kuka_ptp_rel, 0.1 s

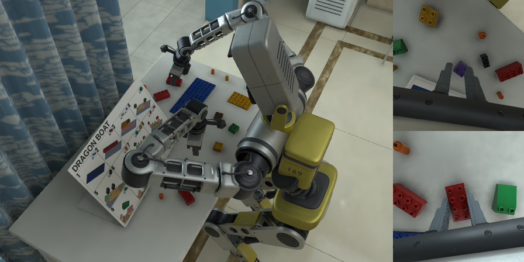R joints -65 147 40 85 -71 44 28, 563 -237 20, 27 5 -96, 19 -98 0, 31. L joints 106 32 -98 132 101 -82 118, 280 80 91, 0 0 -100, -34 94 0, 24. Torso joints 234. Base. Camera -128 811 1274, 30 -54 -79, -88 -48 0

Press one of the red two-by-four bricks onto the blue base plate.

R: PTP_REL {A1 1.31, A2 -0.72, A3 0.54, A4 1.02, A5 0.58, A6 1.36, A7 -2.64}
R: GRIP(0.0)
